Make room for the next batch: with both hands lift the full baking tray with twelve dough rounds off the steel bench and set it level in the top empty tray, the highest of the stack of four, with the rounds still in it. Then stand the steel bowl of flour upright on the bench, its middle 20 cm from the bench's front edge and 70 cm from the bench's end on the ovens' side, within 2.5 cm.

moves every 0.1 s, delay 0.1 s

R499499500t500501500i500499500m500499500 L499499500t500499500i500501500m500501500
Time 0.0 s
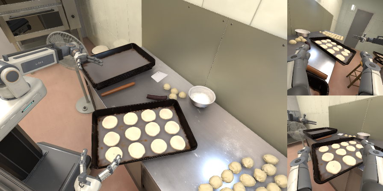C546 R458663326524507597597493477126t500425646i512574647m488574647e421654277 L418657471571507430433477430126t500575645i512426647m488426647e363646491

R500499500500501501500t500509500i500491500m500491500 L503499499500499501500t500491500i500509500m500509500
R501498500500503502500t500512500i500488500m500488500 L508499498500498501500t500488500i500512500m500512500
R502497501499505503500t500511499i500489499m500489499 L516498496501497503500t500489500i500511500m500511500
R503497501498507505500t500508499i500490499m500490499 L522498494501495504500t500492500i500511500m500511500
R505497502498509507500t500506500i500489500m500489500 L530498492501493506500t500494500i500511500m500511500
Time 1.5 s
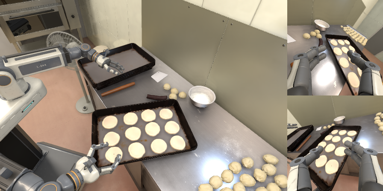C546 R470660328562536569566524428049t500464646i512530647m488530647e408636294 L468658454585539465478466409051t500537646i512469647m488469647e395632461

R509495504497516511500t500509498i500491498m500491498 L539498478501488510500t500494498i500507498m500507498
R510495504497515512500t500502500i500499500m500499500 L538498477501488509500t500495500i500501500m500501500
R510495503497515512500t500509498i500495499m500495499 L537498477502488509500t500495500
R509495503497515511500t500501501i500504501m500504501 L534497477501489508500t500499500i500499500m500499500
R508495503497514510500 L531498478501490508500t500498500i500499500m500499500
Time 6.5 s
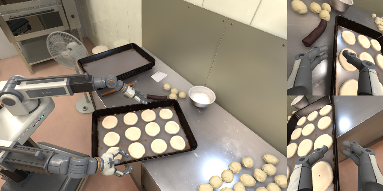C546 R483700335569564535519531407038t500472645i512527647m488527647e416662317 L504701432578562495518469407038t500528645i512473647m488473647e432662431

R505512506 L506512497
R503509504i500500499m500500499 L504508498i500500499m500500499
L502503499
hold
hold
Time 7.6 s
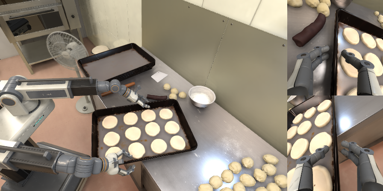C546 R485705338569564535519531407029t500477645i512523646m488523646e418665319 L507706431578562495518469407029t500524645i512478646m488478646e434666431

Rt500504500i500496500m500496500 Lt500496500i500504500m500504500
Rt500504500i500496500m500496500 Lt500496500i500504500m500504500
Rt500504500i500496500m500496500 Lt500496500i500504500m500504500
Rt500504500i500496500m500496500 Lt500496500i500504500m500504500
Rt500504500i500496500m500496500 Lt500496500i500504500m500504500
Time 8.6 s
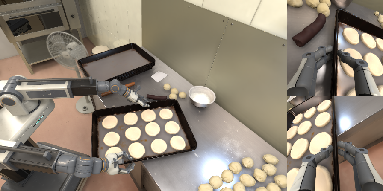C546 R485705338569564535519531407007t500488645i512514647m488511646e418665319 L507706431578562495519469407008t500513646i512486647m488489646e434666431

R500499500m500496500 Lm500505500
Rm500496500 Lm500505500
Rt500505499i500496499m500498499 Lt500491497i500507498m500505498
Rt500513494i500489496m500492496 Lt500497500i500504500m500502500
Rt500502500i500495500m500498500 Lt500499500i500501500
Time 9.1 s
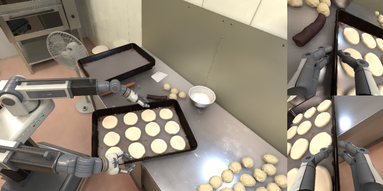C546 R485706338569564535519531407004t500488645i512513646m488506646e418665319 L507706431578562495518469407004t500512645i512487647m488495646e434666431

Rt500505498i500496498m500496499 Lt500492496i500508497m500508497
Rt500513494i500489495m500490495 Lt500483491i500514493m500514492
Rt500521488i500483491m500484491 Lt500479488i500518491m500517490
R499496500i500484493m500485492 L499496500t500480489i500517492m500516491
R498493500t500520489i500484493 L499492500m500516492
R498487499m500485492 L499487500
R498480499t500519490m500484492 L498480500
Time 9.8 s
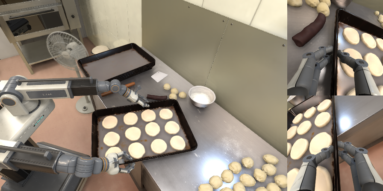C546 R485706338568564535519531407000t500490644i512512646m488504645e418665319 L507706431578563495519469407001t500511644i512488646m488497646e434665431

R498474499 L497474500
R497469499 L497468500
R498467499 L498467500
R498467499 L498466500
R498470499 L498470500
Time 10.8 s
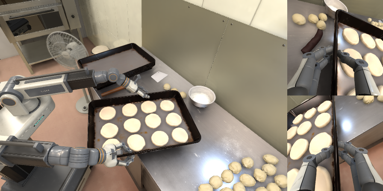C546 R485684338569564535519531407000t500491644i512512646m488504646e418647319 L507684431578563495519469407001t500511644i512488646m488497646e434647431

hold
L498495500
hold
hold
hold
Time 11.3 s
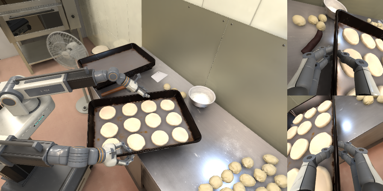C546 R485683338569564535519531407000t500491644i512512646m488504646e418647319 L507684431578563495519469407001t500511644i512488646m488497646e434647431

R498495499
L497495500
hold
hold
L498495499
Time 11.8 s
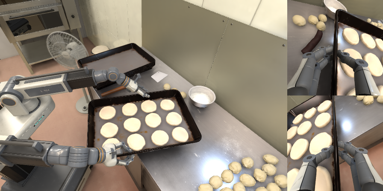C546 R485683338569564535519531407000t500491644i512512646m488504646e418646319 L507684431578563495519469407001t500511644i512488646m488497646e434647431

R497495500 L498495500
R496495503 L496494504
R495494508i500482492 L493494510500499500500
R494493514500499499500 L490493516
R493492519500498499500 L488492521500498499500
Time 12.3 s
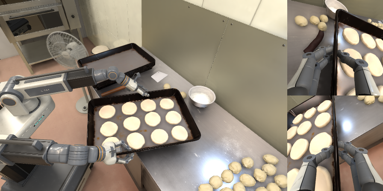C546 R484682341568564535519531407000t500491644i512512646m488504646e417646322 L506683434578563496520469407001t500511644i512488646m488497646e432647433

R492492525 L485492527500498499500
R491491530500498500500 L483492532500498499500
R490491536500497499500 L481491538500497499500
R489491540500497499500 L479490542500497499500
R487491545500497499500 L477491547500497500500
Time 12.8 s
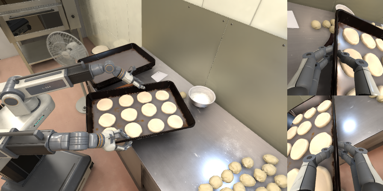C546 R481680358567564538523531408000t500491644i512512646m488504646e414645334 L498681452578562499523469408001t500511644i512488646m488497646e425645445

R487490547500496499500 L475491549500497500500
R486491549500496499500 L475491550500496499500
R487492549500496499500 L474492550500496499500
R486492549500496499500 L474492551501496499500
R487492549500496499500 L475492550501496500500
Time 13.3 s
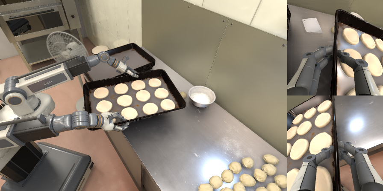C546 R476678381565563542529530409000t500491644i512512646m488504646e411643349 L488679475579562503528468410001t500511644i512488646m488497646e417644460

R487493549500496500500 L475493550500496500500
R487494549500496500500 L475494550500496499500
R486494549500496499500 L474495550500496499500
R486495549500496499500 L474494550501496500500
R487495550501496499500 L474494551501497500500
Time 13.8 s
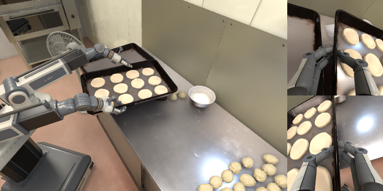C546 R470677409562564546535530411000t500491644i512512646m488504646e408642372 L475678505578562509535468412001t500511644i512488646m488497646e407643483

R487496550500496499500 L474495550501497500500
R486496550500496499500 L474496550500496499500
R486495550500496500500 L474495550500496499500
R487495550501496500500t500518491i500482491 L474495550500496500500
R487495550501496499500 L475495550501496500500
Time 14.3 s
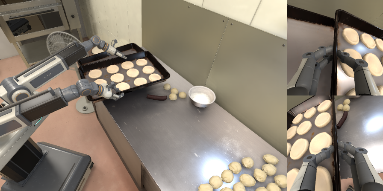C546 R465677433559564550540530414000t500491644i512512646m488504646e406642388 L464678529578561513539468414001t500511644i512488646m488497646e400643499

R487495550500496499500 L475495549501496500500
R486495550500496499500 L474495550500496500500t500481491i500518492m500517491
R486495551500496499500 L474495550500496499500
R486496551501497499500 L474495550501496499500
R487495550501497500500 L474495549501496500500
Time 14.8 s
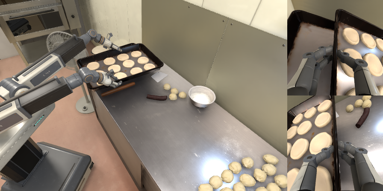C546 R458677463556563554546530417000t500491644i512512646m488504646e404642414 L451679558577562519546468417001t500510645i512488646m488497646e391643525

R487496549500496500500 L474495548500496500500
R488498546500496499500 L476497545500497500500
R489501542500497499500 L478500541501497500500
R490505534500497499500 L482504534501497499500
R491508527 L485508527
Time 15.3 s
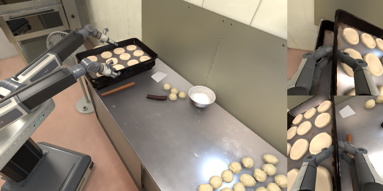C546 R453680486553564557551530419000t500491644i512512646m488504646e403643433 L441681581575562523550468420001t500510645i512488646m488497646e384644543

R494512518 L489511517500498500500
R496513510501499500500 L492513510
R497511503 L495510504
R498505500 L497506500
R498501498500500499500 L498500499
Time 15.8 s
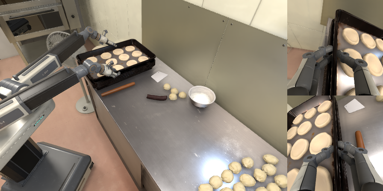C546 R452687492552563558552531420000t500491644i512512646m488504646e403650438 L438688587575562524552468421001t500510645i512488646m488496646e382650548

hold
hold
hold
hold
hold
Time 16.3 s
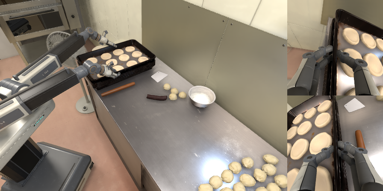C546 R452688492552563558552530420000t500491644i512512646m488504646e403650438 L438689587575562524552468420001t500510645i512488646m488497646e382651548

L498494498
hold
hold
hold
R499497499t500509496i500490496m500491496 L499497499t500490495i500510496m500509495
R499496498t500499500i500499500m500499500 L499496499t500501500i500501500m500501500
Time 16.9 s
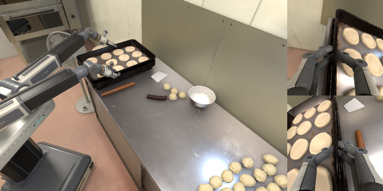C546 R452688492552563558552530420000t500490644i512512646m488504646e403650438 L438689587575562524552468420001t500510645i512488647m488496646e382651548

Rt500499500i500501500m500502500 L498495499t500502500i500499500m500499500
R500495497t500498500i500502500m500503500 L497493499t500503500i500498500m500498500
Rt500496500i500502499m500502499 L498494499t500504500i500496499m500500498
R500496498t500492500i500507499m500510499 L498494500t500508500i500493499m500492498
R500496497t500484500i500515499m500516499 L498494501t500516500i500485499m500482497
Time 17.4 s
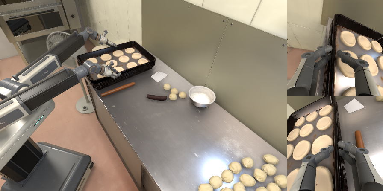C546 R452687492552563558552530420009t500487645i512516647m488509646e403650438 L438688587575562524552468421011t500514645i512483647m488489648e382650548

R500496495t500485501i500513500m500521499 Lt500514501i500487500m500482497
R500497495i500508500m500523499 L496496502i500493500m500480497
R500500498m500510500 Lm500490498
Rm500501501 Lm500499501
R500500498m500496501 L499499500t500501500m500504502
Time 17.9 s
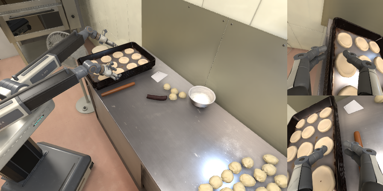C546 R453686491552563558552530420043t500471646i512529646m488533645e404650437 L437687588575562524552468420044t500529646i512471646m488466644e381650549

Lm500505502
hold
hold
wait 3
R500498499 L500499499
hold
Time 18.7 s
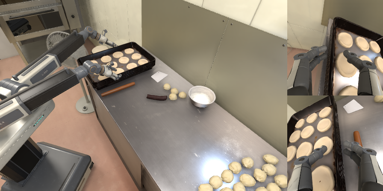C546 R453687491552563558552530420041t500470646i512529646m488529646e404650437 L437687588575562524552468420042t500530646i512471646m488471647e381650549

L500499499
hold
hold
R500494498 L498492500
R500490496 L496484501
R500484493 L494475501500500502500
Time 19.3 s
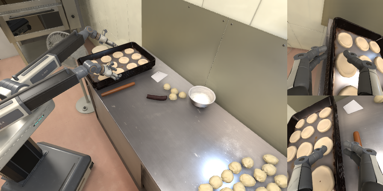C546 R453686490552563558552530420041t500470646i512529646m488529646e404649437 L437686588575562524552468420042t500530646i512471646m488471647e381650549

R500479489 L493469500500501503500
R505474479500502500500 L495464492499501505500
R510473467500504500500 L499465481499501508500
R517477456500506500500 L507475466498501511500
R520485449500507500500 L513488456498501513500
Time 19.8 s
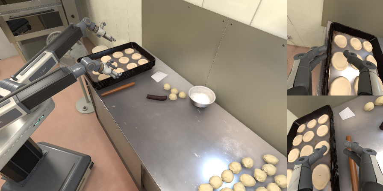C546 R457674477555563555548530418041t500470646i512529646m488529646e405639426 L436670581568570522554473420042t500530646i512471646m488471647e384631545

R523489446500508500500 L516496452498502513500
R523490446500508500500 L517498451498502513500
R523490446500508500500 L517498451498501513500
R523490447500508500500 L517498451498501513500
R523490446500508500500 L516498452498502513500
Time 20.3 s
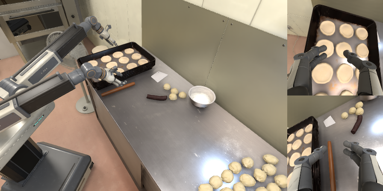C546 R469669450562563547536530412041t500470646i512529646m488529646e411635407 L444670557550585519557484420042t500530646i512471646m488471647e399624525

R522490446500508500500 L516499453497502513500
R521491445500509500500 L516500454497502513500
R520492445500509500500 L515501454498501512500
R519492445499509500500 L515502455498501512500
R518493444499508499500 L515502456498502512500
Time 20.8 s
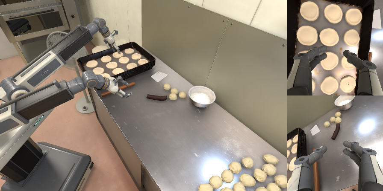C546 R480666422568563537523530407041t500470646i512529646m488529646e416632388 L451671533530594515558494419042t500530646i512471646m488471647e415620507

R517494444500508499500 L514503458498502511500
R517495444500509500500 L513504459498501511500
R516494444500509500500 L513505459498501511500
R515495443500509500500 L514506460498501511500
R514496442500509500500 L513507461498501510500
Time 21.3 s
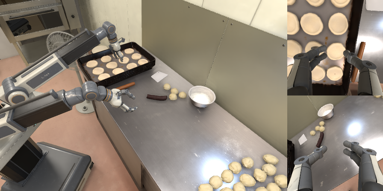C546 R488664396572563528511530405041t500470646i512529646m488529646e420631373 L457674514513598512556502417042t500530646i512471646m488471647e428620494

R514497442500509500500 L512507462498501510500
R513497442500509500500 L512508463498502510500
R512497442500509500500 L512509463498502510500
R512497443499509500500 L512509464498501510500
R511498443499508499500 L511509465498501509500
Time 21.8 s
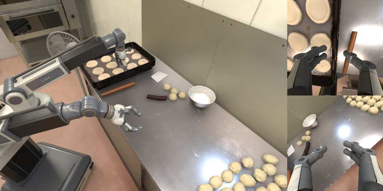C546 R495663366575563517496530405041t500470646i512529646m488529646e424630354 L463679495496599509553510416042t500530646i512471646m488471647e442623480

R510498445500508499500 L511509467498501508500
R509499449500508500500 L509508470499501508500
R508499457500507500500 L508506474499501507500
R507499465500505500500 L506505479499500506500
R504498474500504500500 L504504485499500504500
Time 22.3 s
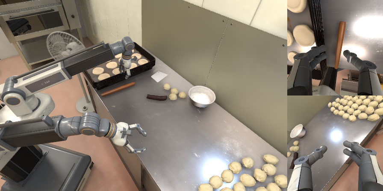C546 R500663341577563507484530406041t500470646i512529646m488529646e428630337 L468683480482598507550516415042t500530646i512471646m488471647e455628467

R502498482500503500500 L503502490499500503500
R500498491 L501500494
hold
hold
hold
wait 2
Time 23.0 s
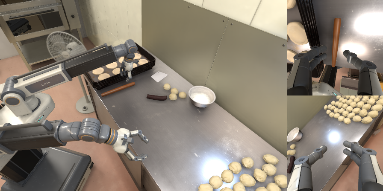C546 R502663334577563505481530407041t500470646i512529646m488529646e430630331 L469685476478597506550517415042t500530646i512471646m488471647e459629464

hold
L498498501
hold
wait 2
L499503500499500500500
L498508501498501500500
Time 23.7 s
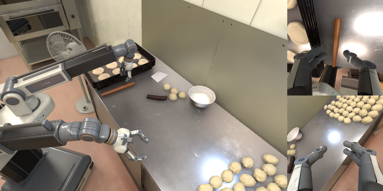C546 R502663335577563505481530407041t500470646i512529646m488529646e430630332 L469685476478597506550517415042t500530646i512471646m488471647e459629464

L498515502497501500500
L497519503497501500500
L498525504496500501500
L498529505496500501500
L499532505497500502500
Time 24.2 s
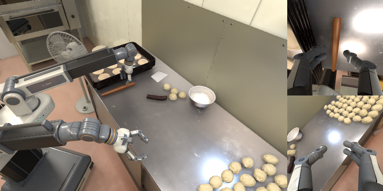C546 R502663334577563505481530407041t500470646i512529646m488529646e430630331 L469697478476597500549512413042t500530646i512471646m488471647e459640469

L499530504
L500526504499501501500
L500522503499501501500
L500516502499500501500
L499511501
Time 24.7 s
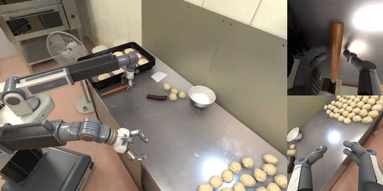C546 R502663335577563505481530407041t500470646i512529646m488529646e430630331 L469709480474597498547511413041t500529645i512471646m488471647e461650471

L499508502
hold
hold
L499504502
R500499501 L499502502t500499501i500504500m500504500
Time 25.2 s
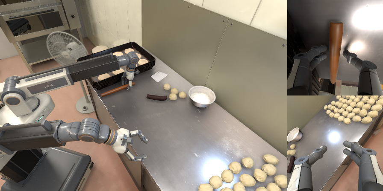C546 R501663334577563505481530407041t500470646i512529646m488529646e430630331 L469710480475597496548509413040t500529644i512471646m488471647e461651472

L499501502t500497501m500505500
Li500504500m500505500
Lt500496500i500504500m500505500
Lt500496500i500504500m500505500
Lt500496500i500504500m500505500
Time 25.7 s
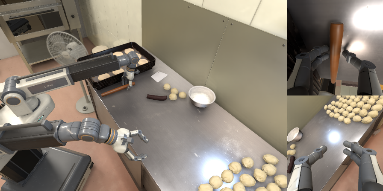C546 R501663334577563505481530407041t500470646i512529646m488529646e430630332 L469709480475597497548510413032t500527645i512477646m488478647e461651472

Lt500496500i500504500m500505500
Lt500496500i500504500m500505500
Li500504500m500505500
Lt500501501i500504501m500500499
Li500504500m500500499
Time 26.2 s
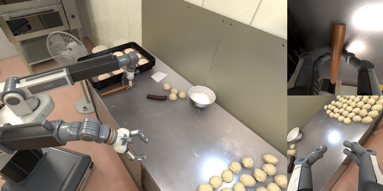C546 R501663334577563505481530407041t500470646i512529646m488529646e430630332 L469709480474597497548510413025t500524645i512482646m488482647e461651472

L498502501i500505500
L498502501501500501500t500497499i500503499m500503499
Lt500487496i500509496m500510497
Lt500478492i500515493m500516494
Lt500476491i500516493m500516494
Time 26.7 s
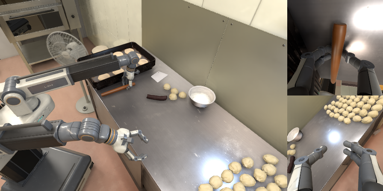C546 R501663334577563505481530407041t500470646i512529646m488529646e430630332 L469710480474597497548510413021t500523645i512485646m488484646e461651472

Lm500516494
L498498500
L498494500
L498488499501500500500t500478491i500516493
L498482497502500499500t500484495i500512496m500512496
L498479496t500485495i500511496
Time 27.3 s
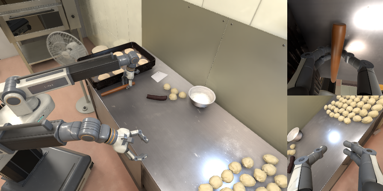C546 R502663335577563505481530407041t500470646i512529646m488529646e430630332 L469708480474596498548511413021t500522644i512485646m488484646e461650472

L498479496501500498500t500484494m500513495
L499482497t500481493i500514495m500515494
L498487498t500479492i500515494m500516493
R499499500 L499492499t500478491i500516494m500517493
hold
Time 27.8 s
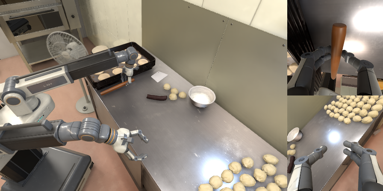C546 R502663335577563505481530407041t500470646i512529646m488529646e430630332 L469700479476597500548511413021t500523645i512485646m488484646e459642470

hold
hold
L499494499
L498490498501500499500
L498483497
L498478497501500498500
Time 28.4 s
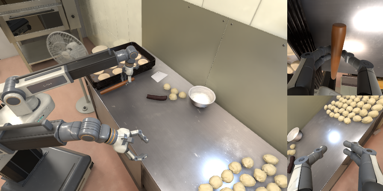C546 R502663335577563505481530407041t500470646i512529646m488529646e430630332 L468697478477597500548512413021t500522645i512485646m488484646e459639469

L500471497501500497500
L502466497502500495500
L508461498503501492500
L514457499504502489500
L521453498505503486500
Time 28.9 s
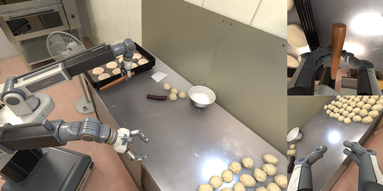C546 R502663335577563505481530407041t500470646i512529646m488529646e430630332 L470684477484599503548511413021t500522645i512485646m488484646e456628467

L526453498506504484500
L529455497506504482500
L531458497506504481500
L532462496507504481500
L533465496507505481500
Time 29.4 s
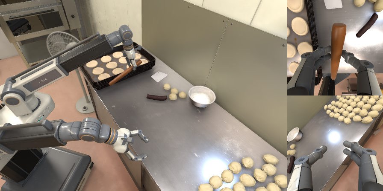C546 R502663335577563505481530407041t500470646i512529646m488529646e430630332 L485661477513598513545506411021t500522645i512485646m488484646e454609461

L534468495506505481500
L535471494506505482500
L537474492506505482500
L537477492506505481500
L538480491506505481500
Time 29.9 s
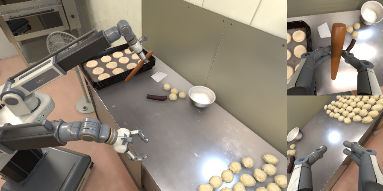C546 R502663335577563505481530407041t500470646i512529646m488529646e430630332 L506645474548585521538502407021t500522645i512485646m488484646e454602454

L538482490506505481500
L539485488506505481500m500518492
L538488487505505480500
L538492486505505480500
L537495485505505481500
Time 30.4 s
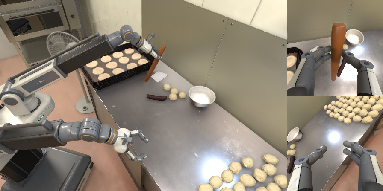C546 R502663335577563505481530407041t500470646i512529646m488529646e430630332 L526638469572565523530500405021t500522645i512485646m488484646e458606449

L535498483505505481500
L534500482505505481500
L531503481505505480500
L529505480505504480500
L525508477504504480500
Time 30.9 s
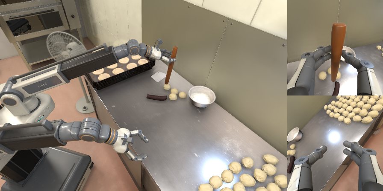C546 R502663335577563505481530407041t500470646i512529646m488529646e430630332 L546638459593532519521499402021t500522645i512485646m488484646e466625442

L522510477504504480500
L517511478504504481500
L513511478503504483500
L508510480502503484500t500481493i500514495m500516494
L504509482502502486500t500485495i500510496m500513495
